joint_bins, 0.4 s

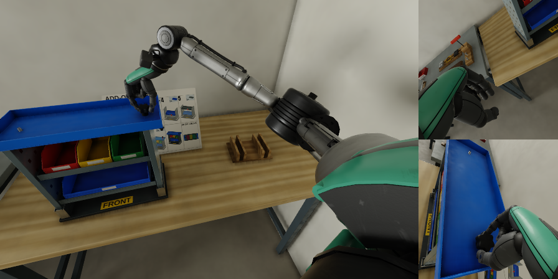R joints 73 38 -51 79 77 -74 -10, 603 -160 356, 2 4 -100, 75 67 4, 21, tips 15 22 124, 15 70 125, 7 45 69, -10 42 62, -22 41 56. L joints -6 57 31 115 69 -86 -5, 405 434 301, -3 1 -100, -98 22 4, 22, tips 15 -28 125, 22 -65 125, 4 -65 125, -13 -65 121, -28 -67 109. Torso joints 365. Base. Head -34 38. Camera 84 -48 634, 64 -44 -63, -56 -83 1

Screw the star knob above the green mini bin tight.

128 128 128 128 128 128 128 46 112 132 129 142 124 128 128 128 128 128 128 128 128 128 128 128 128 128 128 128 128 128 56 128 128 128 128 128 128 128 128 128 128 128 128 128 128 128 128 128 128 128 128 128
